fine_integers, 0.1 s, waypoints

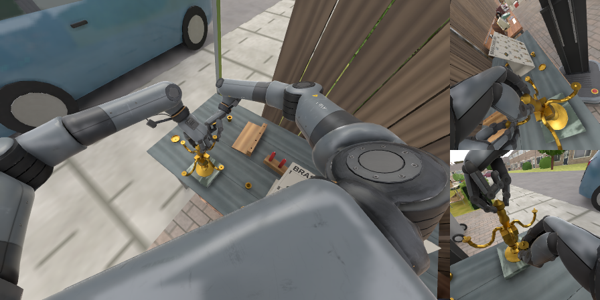R 511 -144 162, -68 18 -71, 25 97 1, 3, tips 17 37 123, 24 55 124, 6 59 123, -14 43 56. L 449 -54 239, 0 0 -100, 80 59 0, 21, tips 19 -28 124, 25 -66 124, 6 -66 124, -14 -42 56. Base. Head -23 59. Camera 113 -27 750, 47 -20 -86, -39 -92 0
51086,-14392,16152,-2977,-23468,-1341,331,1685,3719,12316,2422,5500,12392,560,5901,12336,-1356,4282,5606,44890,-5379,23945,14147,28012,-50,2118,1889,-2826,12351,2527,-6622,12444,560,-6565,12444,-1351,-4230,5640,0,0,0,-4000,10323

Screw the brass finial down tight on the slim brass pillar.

51105,-14378,16114,-2978,-23468,-1330,0,1705,4804,11920,2422,5200,12294,560,5133,11984,-1340,4238,5643,44841,-5414,24027,14135,28015,-35,680,2073,-5927,11137,2428,-5185,12003,560,-5125,11857,-1338,-4234,5631,1,0,-6,-3965,10326
